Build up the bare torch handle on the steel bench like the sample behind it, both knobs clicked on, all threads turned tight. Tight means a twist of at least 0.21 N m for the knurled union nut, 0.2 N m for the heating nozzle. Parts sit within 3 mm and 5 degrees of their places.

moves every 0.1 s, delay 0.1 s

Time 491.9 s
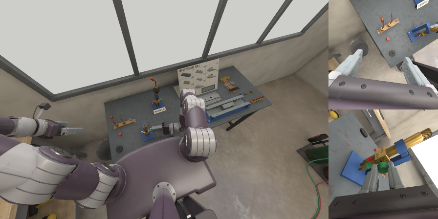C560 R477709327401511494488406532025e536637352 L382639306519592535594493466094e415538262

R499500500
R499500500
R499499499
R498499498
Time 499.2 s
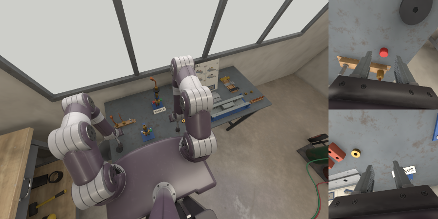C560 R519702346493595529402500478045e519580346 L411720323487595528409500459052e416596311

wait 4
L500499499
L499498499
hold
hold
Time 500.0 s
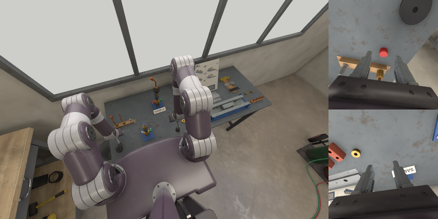C560 R519702346493595529402500478045e519580346 L410720323487595528409500459052e416596310

L498506502
L497512505501500500500
L497514506
L497515505
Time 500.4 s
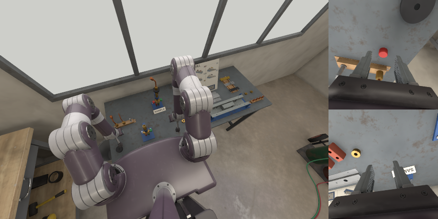C560 R519702346493595529402500478045e519580346 L409723324487595529409500459052e415601311

L498515504
L499512503
L499506501
hold
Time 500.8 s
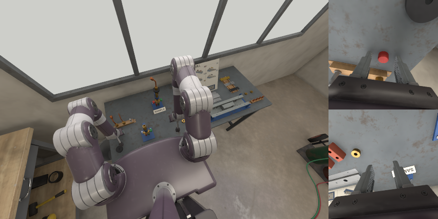C560 R519702346494595529402500478045e519580346 L408730326487595529409500459052e415606312

hold
L501499499
L501500499500500501460
L500500499500500501460
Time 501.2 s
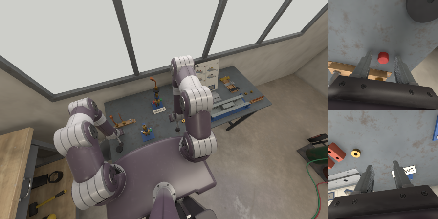C560 R519702346494595529402500478045e519580346 L408730326487595529409500459047e415606312

L500499499500500500460
L500499499500500500490
L500499499500500500490
L501499499500500500490
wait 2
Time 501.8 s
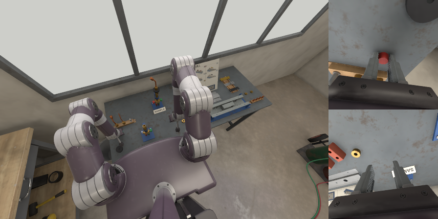C560 R519702346494595529402500478045e519580346 L409730326487595529409500459025e416606312

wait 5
L500500499
hold
hold
L505487499504498495500
L512476498509496489500
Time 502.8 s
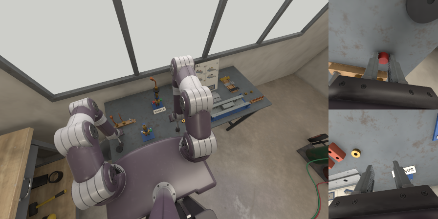C560 R519702346493595529402500478045e519580345 L409728326489595531410503457025e415604311

R500499499 L521476496515494480500
L529481495519493471500
L534483494520493465500
L534485494518494462500
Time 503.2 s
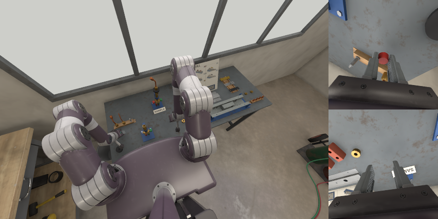C560 R519702346493595529402500478045e519580346 L420719325518583553423546455025e402604303

L533486493515496461500
L533485491512498461500
L533484490509500460500
L532484490507503459500
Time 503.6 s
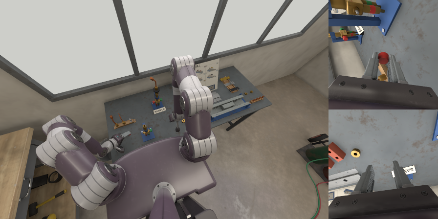C560 R519702346493595529402500478045e520580346 L434714321555550566465586464025e389618293

L533484490504505461500
L534485492502506465500
L531490497501505475500
L526494500500504486500
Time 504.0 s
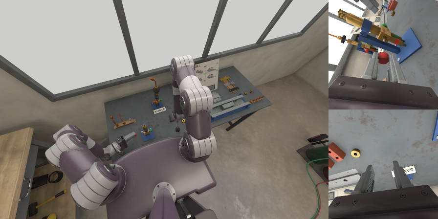C560 R519702346494595529402500478045e520580346 L448708319577514562508594468025e392634292

L515497501500502494500
hold
hold
L500499499
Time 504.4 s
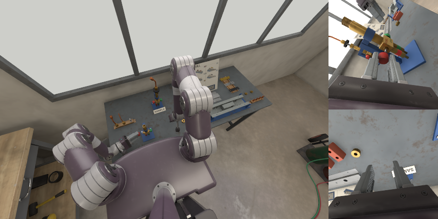C560 R519702346494595529402500478045e519580346 L452708319579510561513594468025e394636294

L502500499
L507502501501499501500
L510503502
L508502501
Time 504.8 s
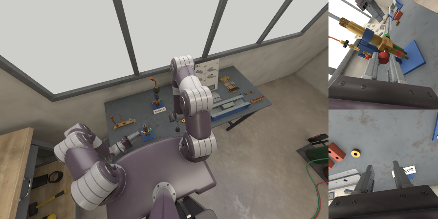C560 R519702346494595529402500478045e519580346 L454709320578510561512594469025e396637296

L503501499
hold
hold
L501499499
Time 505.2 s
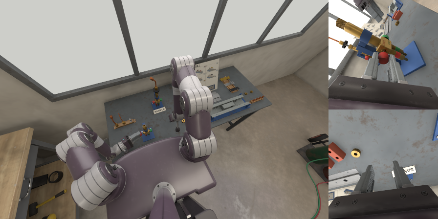C560 R519702346494595529402500478045e519580346 L455709320578510562512594469025e397637296

L502499499
L503499500499499500500
L503499500
hold
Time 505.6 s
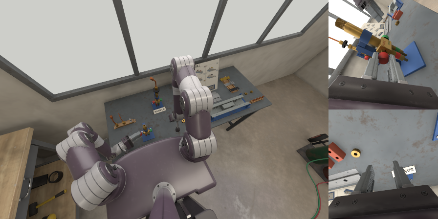C560 R519702346494595529402500478045e519580346 L456709320578511562513594468025e398637297

L502499500
hold
L502500500
L503500500
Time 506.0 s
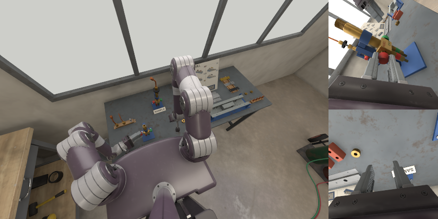C560 R519702346494595529402500478045e519580346 L456709320578511562513594468025e398637297

L504499501
L504499501
L504499500
L503500500
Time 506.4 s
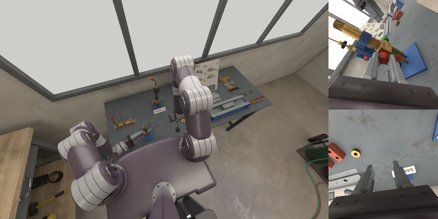C560 R519702346494595529402500478045e519580346 L457709321578511562513594468025e400637298

L500499499
hold
L501500500
hold
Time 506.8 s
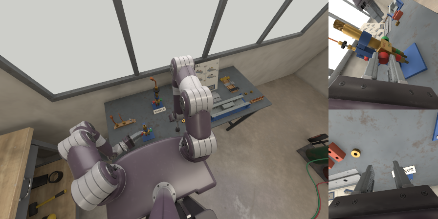C560 R519702346494595529402500478045e519580346 L457709321578511562513594468025e400637298

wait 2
L502500500
L504500501
L506500501
L508500502
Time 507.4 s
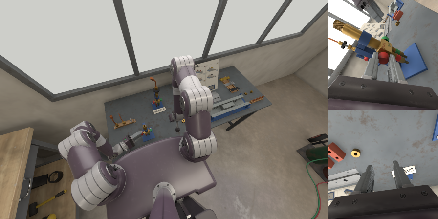C560 R519702346494595529402500478045e520580346 L458709321578510562513594468025e401638299

L509500503
L511500503
L513500504
L513500504
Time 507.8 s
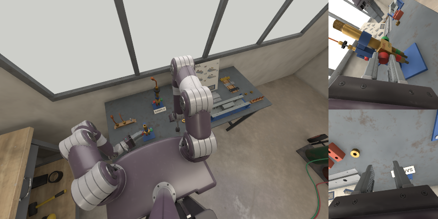C560 R520702346494595530402500478045e521580347 L459709322577510563513594469025e403638300

L513500504
hold
L513500504
hold
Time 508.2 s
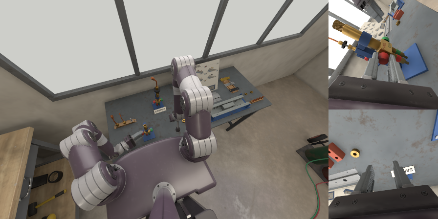C560 R520702347494595530402500478045e522580347 L460709322577510563513594469025e404637301

hold
L509500502
L505500501
L502500499
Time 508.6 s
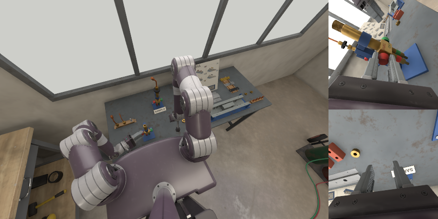C560 R520702346494595529402500478045e521580346 L460709322577511563513594468025e402637300

L499500498
hold
hold
L499499499500500500500
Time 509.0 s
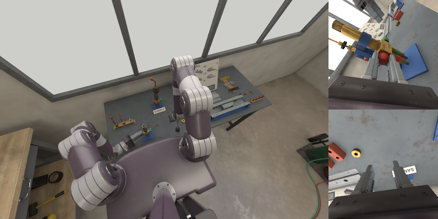C560 R519702346493595529402500478045e519580346 L458709321577510562513594468025e400638299

hold
hold
L499499498
L499499498500500500520
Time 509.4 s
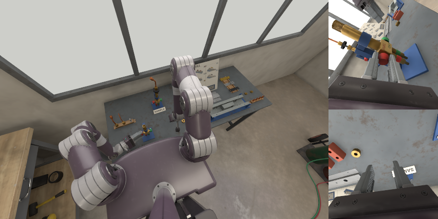C560 R519702346493595529402500478045e519580346 L458709321577511562513594468025e400637299

hold
hold
hold
hold
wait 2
